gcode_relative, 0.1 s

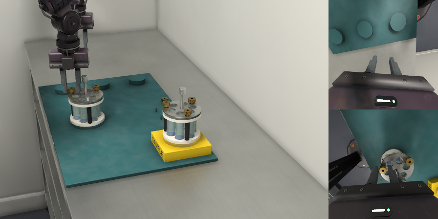R 369 16 117, 0 0 -100, 96 -26 0, 28. L 449 332 132, 0 0 -100, -96 29 0, 35. Base. Camera 173 -1420 748, 29 85 -44, 95 -32 0

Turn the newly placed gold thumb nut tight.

T1 G91 G1 X-0.4 Y-0.3 Z0.4 A0.0 B0.0 C11.2 S27.7
